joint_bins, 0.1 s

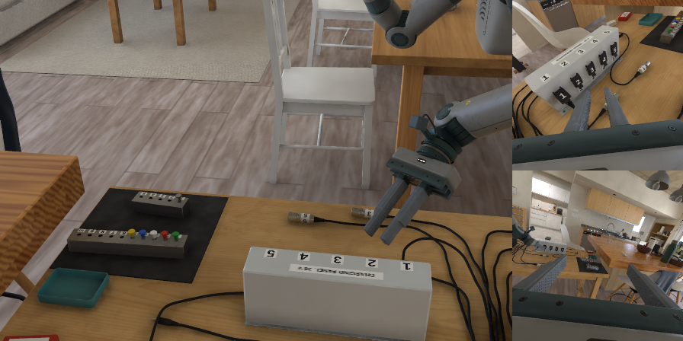R joints 31 27 -3 123 -88 69 -30, 566 -104 377, 32 95 -7, 94 -31 14, 128. L joints 66 103 -114 135 -4 -73 -63, 348 675 91, 51 64 -57, 75 -66 -8, 29. Torso joints 740. Camera 371 1614 761, 18 -85 -50, -98 -19 -3

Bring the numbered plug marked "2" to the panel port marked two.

128 128 128 128 128 128 128 255 122 134 134 122 127 157 117 59 128
